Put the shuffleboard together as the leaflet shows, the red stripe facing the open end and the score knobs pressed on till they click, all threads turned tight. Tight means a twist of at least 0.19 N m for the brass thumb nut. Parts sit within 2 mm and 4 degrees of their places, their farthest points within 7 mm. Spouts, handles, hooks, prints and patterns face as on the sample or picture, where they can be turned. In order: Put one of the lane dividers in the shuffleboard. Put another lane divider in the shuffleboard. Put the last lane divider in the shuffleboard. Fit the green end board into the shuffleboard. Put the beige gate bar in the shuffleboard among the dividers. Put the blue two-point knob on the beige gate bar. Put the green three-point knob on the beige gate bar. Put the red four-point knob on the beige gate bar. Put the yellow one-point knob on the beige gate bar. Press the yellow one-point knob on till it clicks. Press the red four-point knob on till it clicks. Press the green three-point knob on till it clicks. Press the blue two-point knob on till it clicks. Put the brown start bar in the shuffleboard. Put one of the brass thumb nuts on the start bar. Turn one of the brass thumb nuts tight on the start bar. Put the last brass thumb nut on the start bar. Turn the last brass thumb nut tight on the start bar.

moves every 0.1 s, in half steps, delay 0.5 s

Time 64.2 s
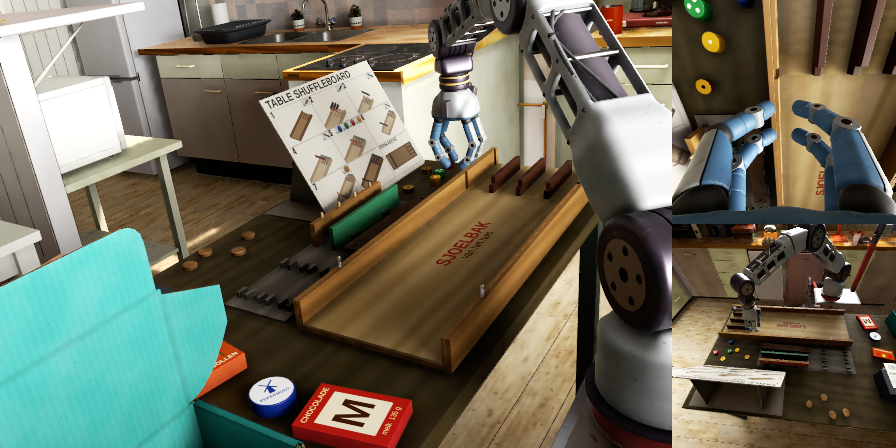C522 R545609580500600501583500444018t519483646i518517647m482517646r482483647e565522490

R417506481
R442516487
R464522491
R485518496
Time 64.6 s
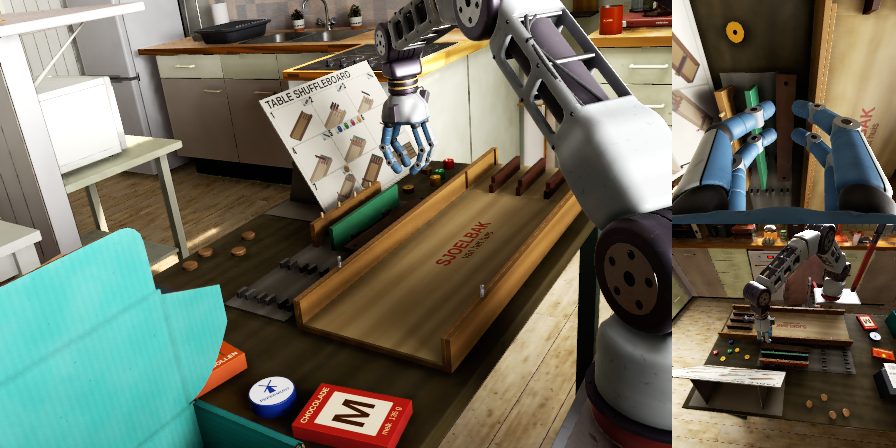C522 R520607573501600500582500443018t519483646i518517647m482517646r482483647e553522487

R496512499
hold
hold
hold
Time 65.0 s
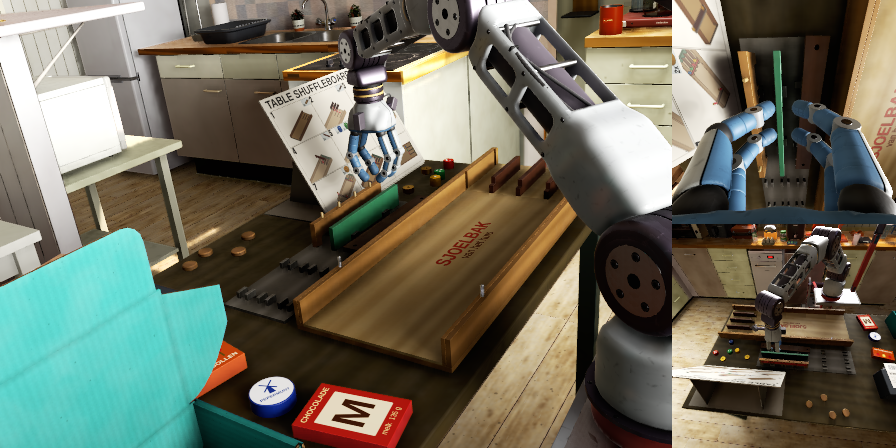C522 R505608569501600500582500443018t519483646i518517647m482517646r482483647e544524486

hold
hold
R495504494
R489508484
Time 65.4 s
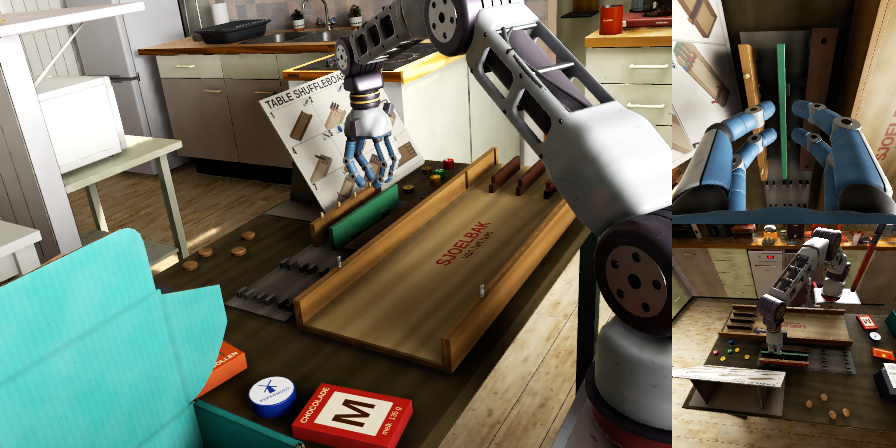C522 R503610569500600500582500443018t519483646i518517647m482517646r482483647e543525486

R480516473
R474520465
R474526468
R482528477
R491534488
R496534495
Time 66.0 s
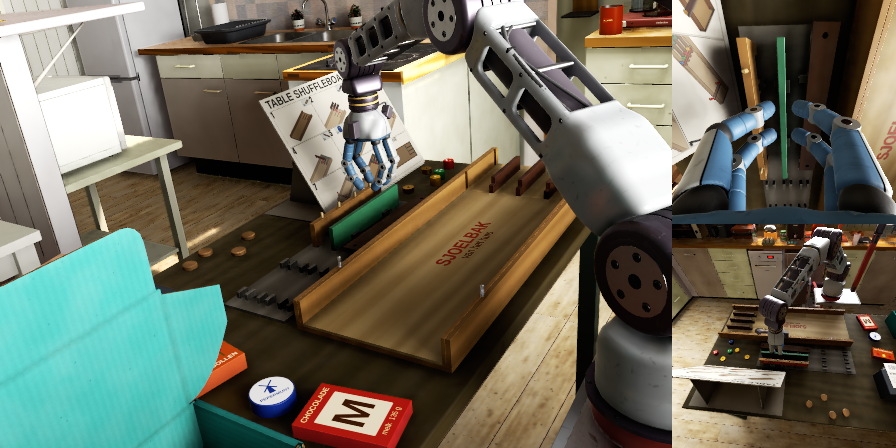C522 R502612567500600500582500443018t519483646i518517647m482517646r482483647e542525485

R500528500
R502518501
hold
R500504500
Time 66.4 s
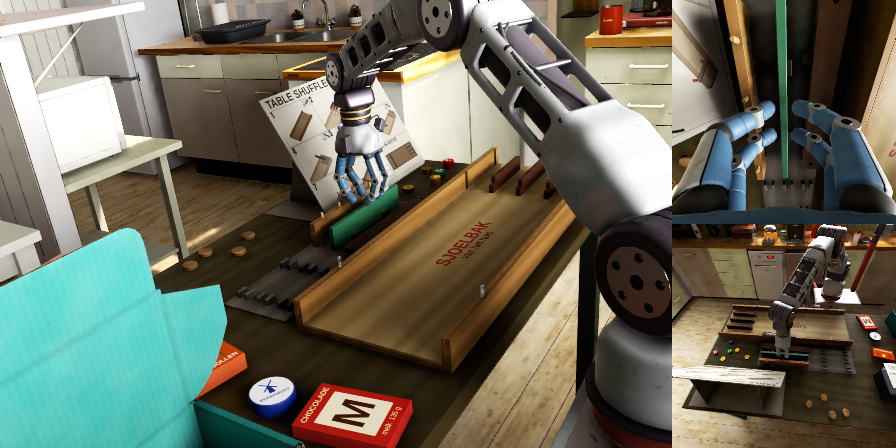C522 R498618561500600500582500443018t519483646i518517647m482517646r482483647e540523483

hold
hold
hold
hold
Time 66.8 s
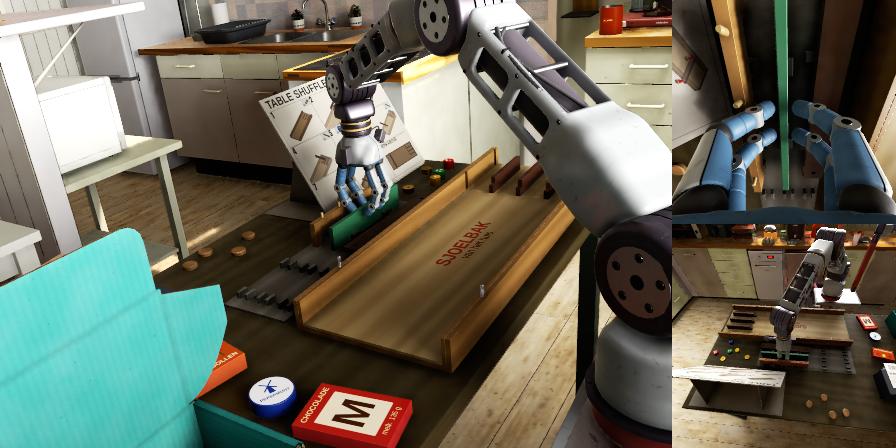C522 R498622561500600500582500443018t519483646i518517647m482517646r482483647e539525484

Rr500500499
R498500499
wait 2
Rr500499501
hold
Rt500503501i500496500m500498501r500502501
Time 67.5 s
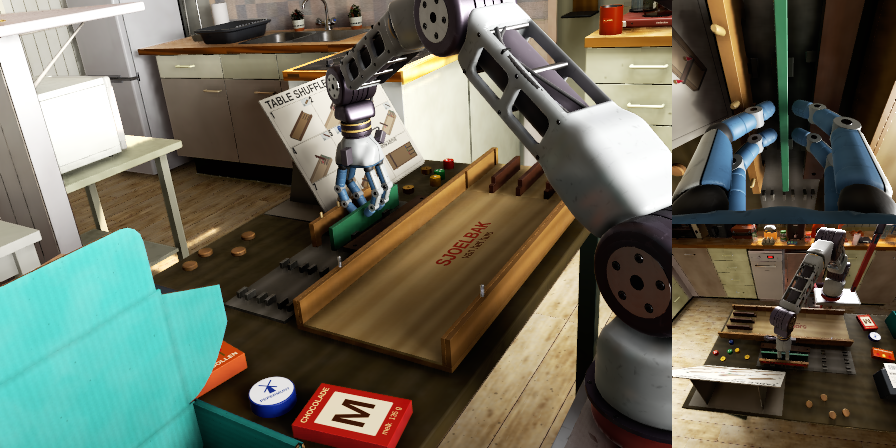C522 R498622561500600500582500443018t519483646i518517647m482517646r482483646e539525484

Rt500504501i500494500m500496501r500505500
R499500502t500505500m500495500r500506500
Rt500506500i500494500m500494500r500506500
Rt500506500i500494500m500494500r500506500
Rt500502499i500497499m500498499r500503499
Rt500506496i500489494m500490495r500510495
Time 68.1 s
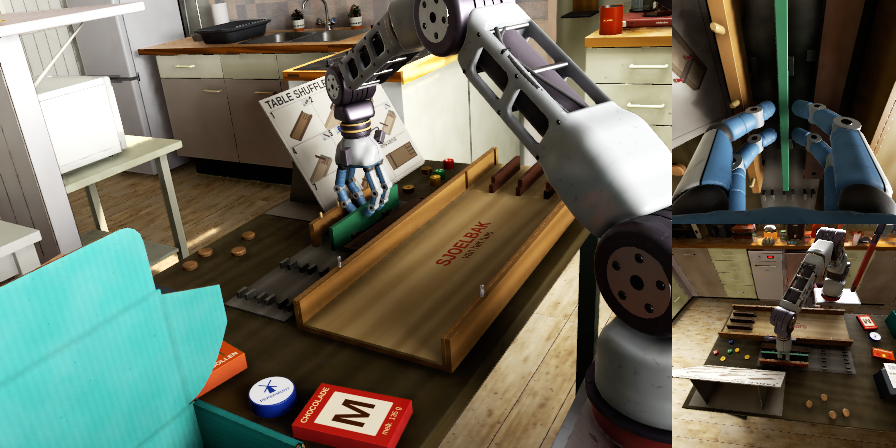C522 R497622561500600500582500443017t519484646i518516647m482516646r482483647e539525484

Rt500511494i500482490m500483491r500516491
Rt500514493i500479489m500480490r500520490
hold
R500492500i500481491
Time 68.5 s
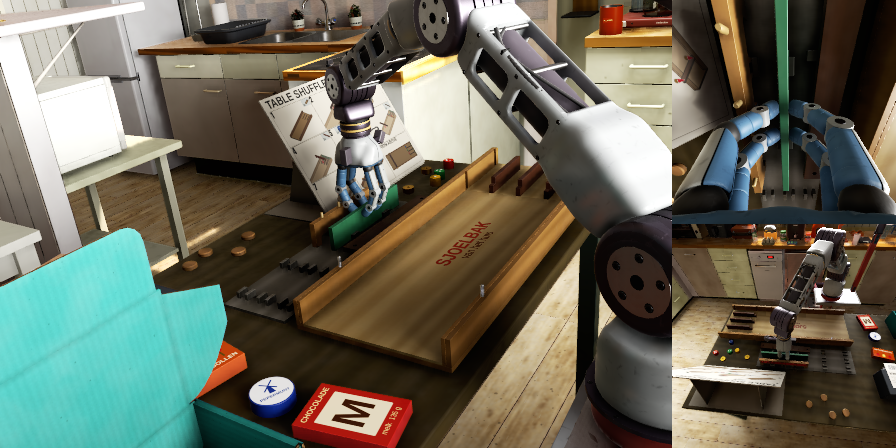C522 R497622561500600500582500443007t519489648i518512648m482512648r482489648e539525484

R500482500
R503462500500498500500
R506440499500496500500
R514420498500484500500
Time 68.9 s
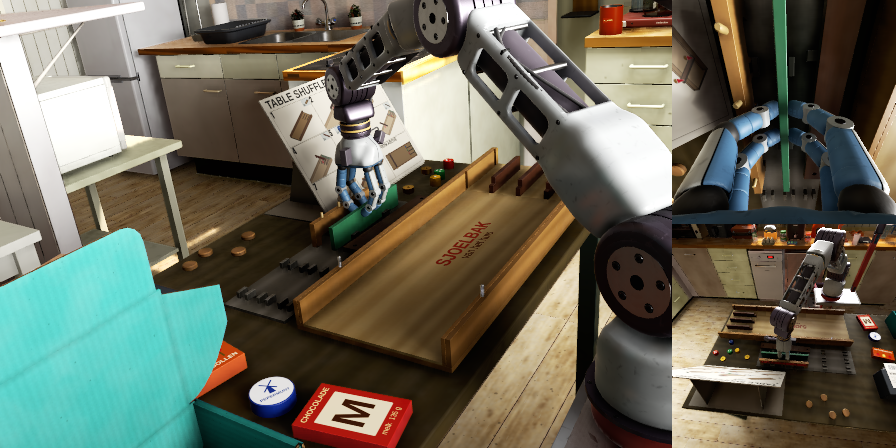C522 R497622561500600500582500443005t519490646i518510646m482510646r482490646e539525484

R527416498499466502500
R548424493499448502500
R569440491500436500500
R594462488500428500500
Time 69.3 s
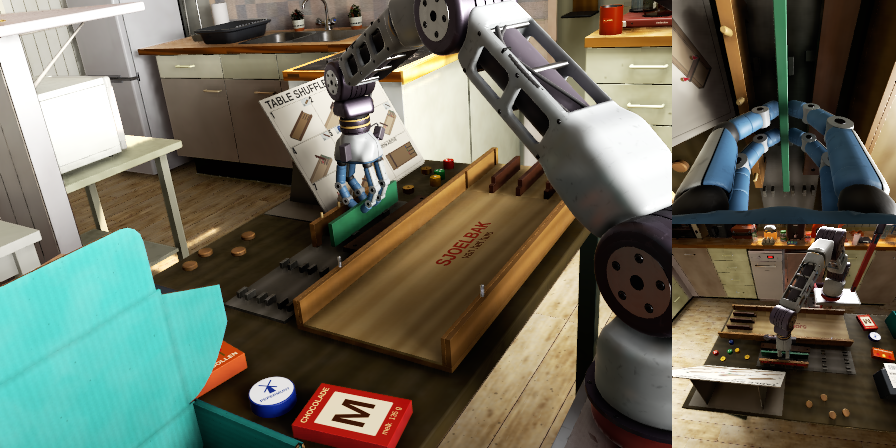C522 R497619561500600500583500444005t519490646i518510646m482510646r482490646e540524483

R614482488500418500500
R628494486500412500500
R632498484498408499500
R630498483498410499500
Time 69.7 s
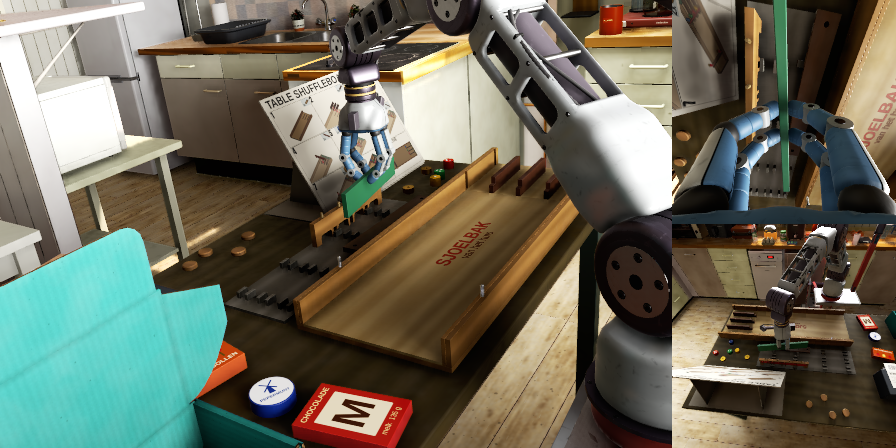C522 R503603561500600500593500462005t519490646i518510646m482510646r482490646e544517479

R624500485500414500500
R610500487500424500500
R597504490500436500500
R583510489498454499500
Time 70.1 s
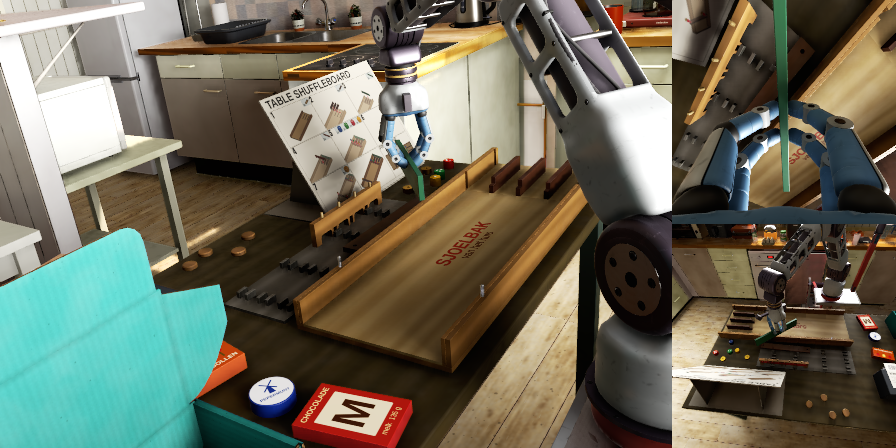C522 R527598558500600501597500523005t519490646i518510646m482510646r482490646e559505472

R570516493500474500500
R549522494500488500500
R525520496
R508516499
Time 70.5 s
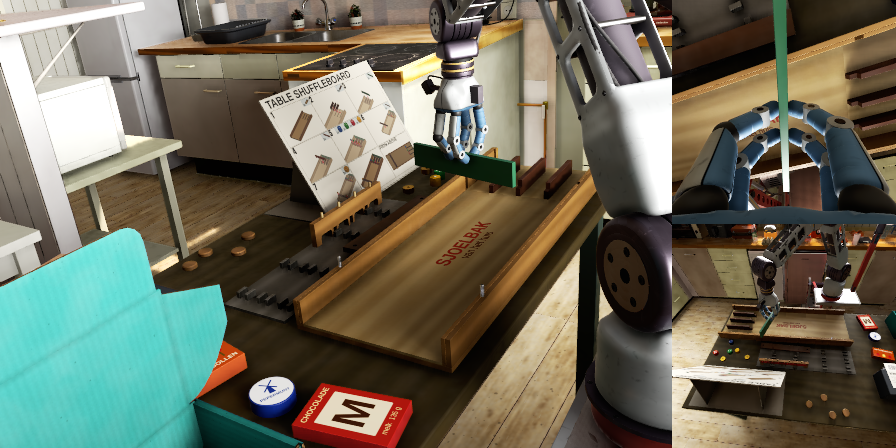C522 R549598555499600501574500568005t519490646i518510646m482510646r482490646e567501469

R500508500
R500502500
hold
hold
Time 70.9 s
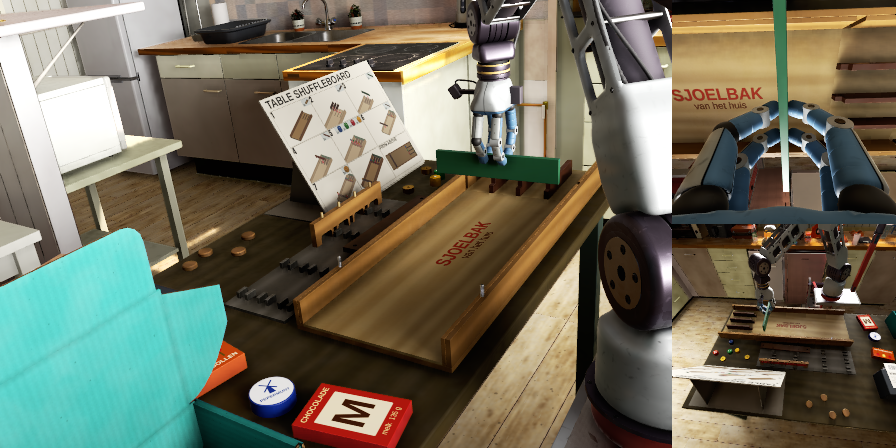C522 R563601554499600500557500582005t519490646i518510646m482510646r482490646e573500468

B500498500
B500489500
B500476500
B499462500
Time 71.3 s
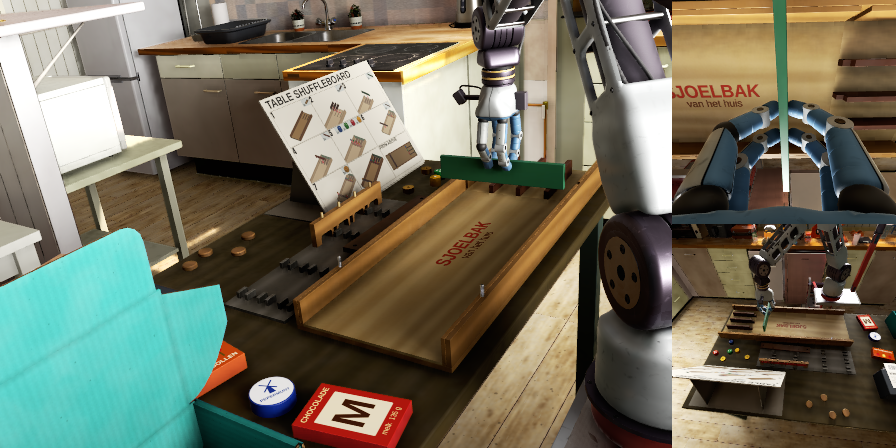C522 R564603554500600500556500583005t519490646i518510646m482510646r482490646e574500469

B499450500
B499441500
B499435500
B499432500
B499431500
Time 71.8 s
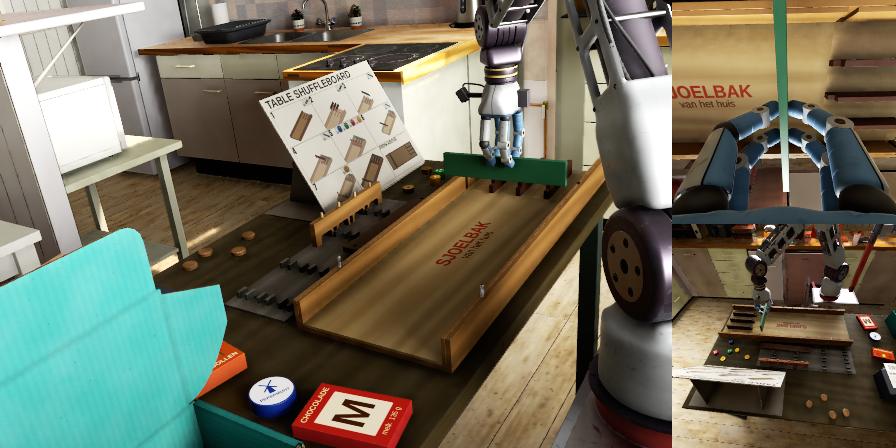C522 R567603558500600500556500583005t519490646i518510646m482510646r482490646e576500472

B498433500
B499438500
B499446500
B499456500
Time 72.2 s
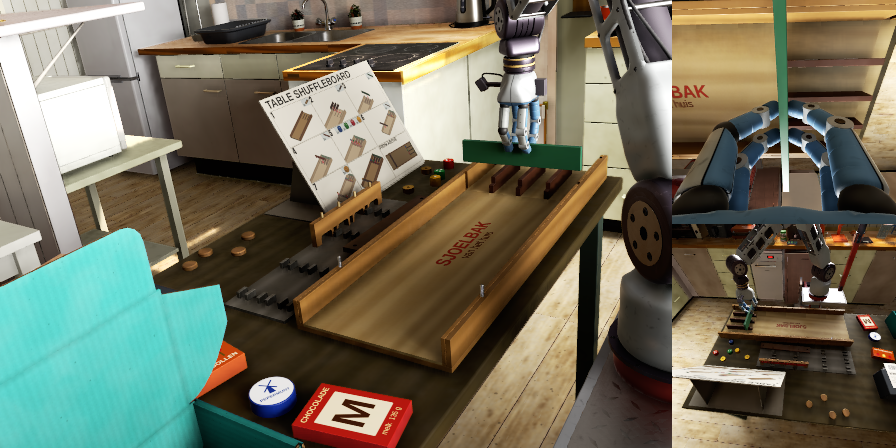C522 R581603578500600500556500583005t519490646i518510646m482510646r482490646e589500490

B499468500
B500481500
hold
hold
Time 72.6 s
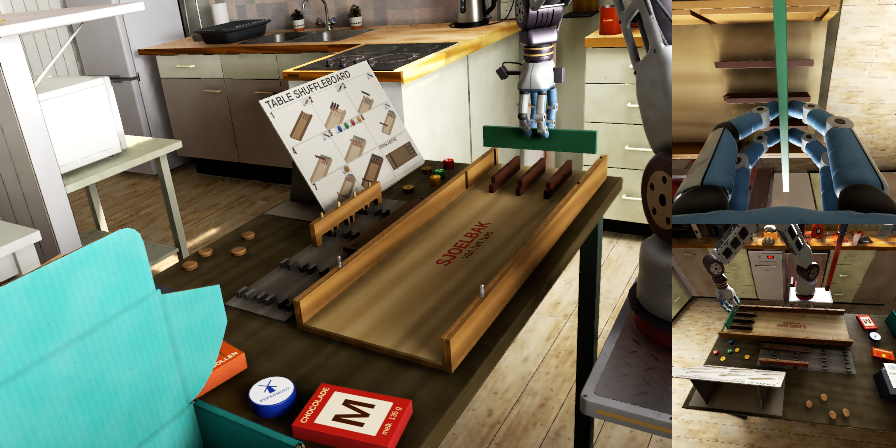C522 R596603600499600500556500583005t519490646i518510646m482510646r482490646e604500512

hold
hold
hold
R496510499
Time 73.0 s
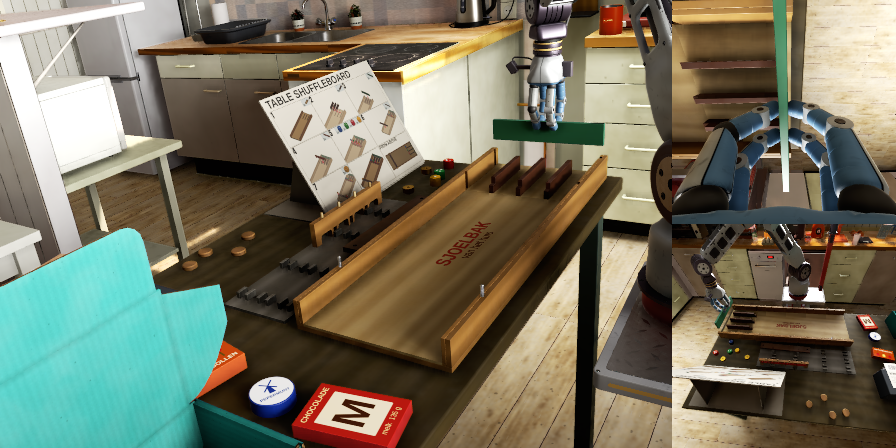C522 R603603609499600500556500583005t519490646i518510646m482510646r482490646e612500524

R494518498
R494520498
R496512499
hold
hold
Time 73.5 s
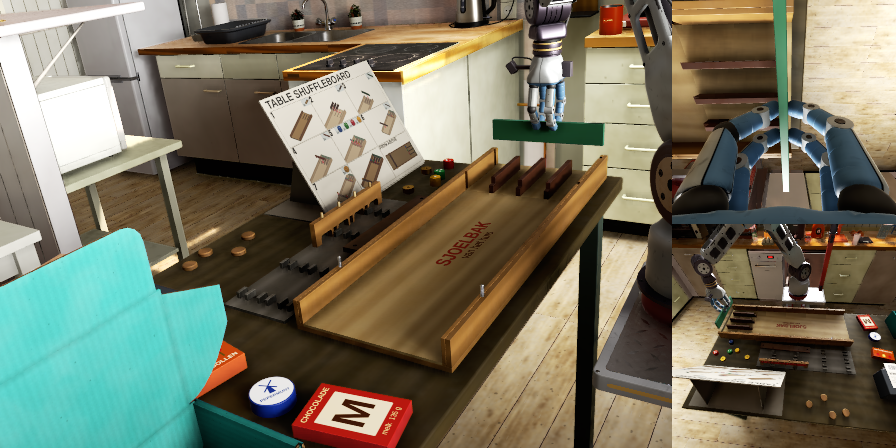C522 R603603609500600500556500583005t519490646i518510646m482510646r482490646e612500524

hold
R500500500
hold
hold
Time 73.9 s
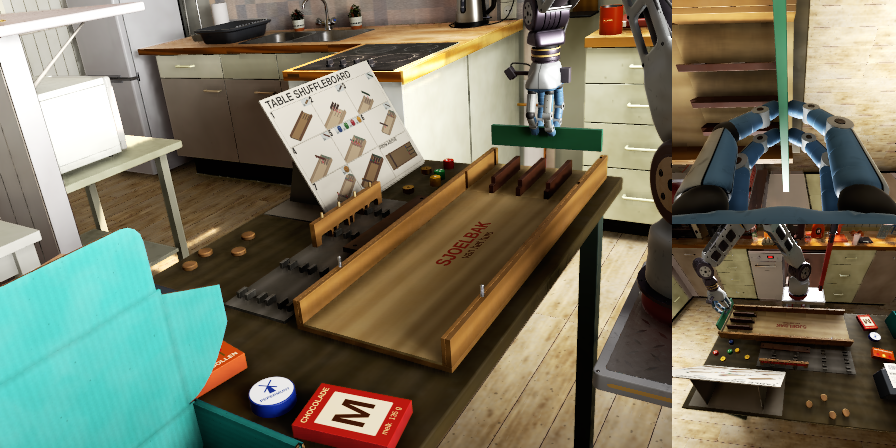C522 R602607609500600500556500583005t519490646i518510646m482510646r482490646e612501525

R501504498500502500500
R502508497
R502510497
R503508500
R500508500
R500510500
R500508500
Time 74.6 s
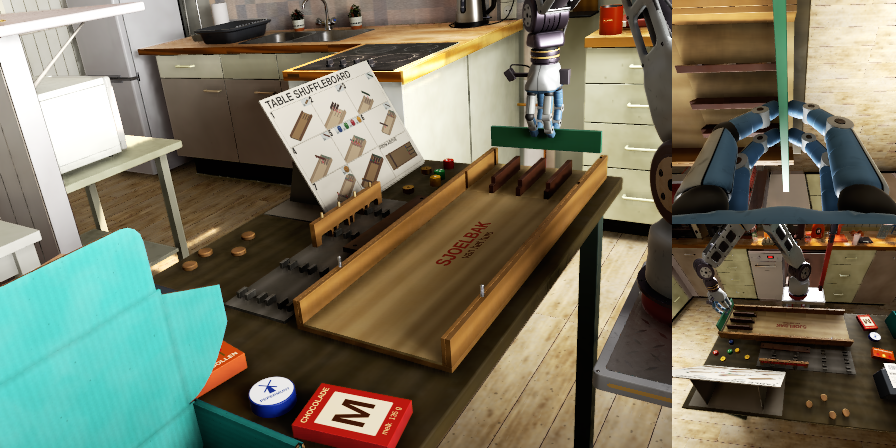C522 R602608609500600500557500582005t519490646i518510646m482510646r482490646e612501525

R503506500
R501506498
R500510500
R500512500
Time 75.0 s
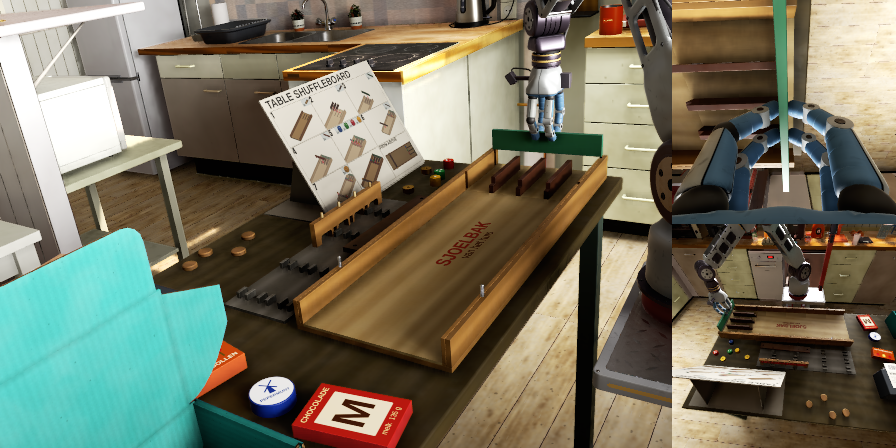C522 R602609608500600500557500582005t519490646i518510646m482510646r482490646e612501526

R500510500
R501506498
hold
hold
